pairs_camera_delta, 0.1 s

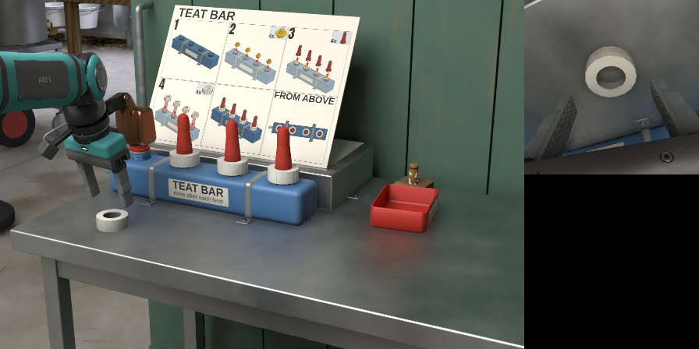R -269 35 1509, 16 85 50, -80 -19 57, 74. Camera 583, -1 -95 -32

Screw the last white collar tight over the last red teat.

position x=+0 y=+3 z=+1 rotation rx=+0.1 ry=+0.0 rz=+0.1
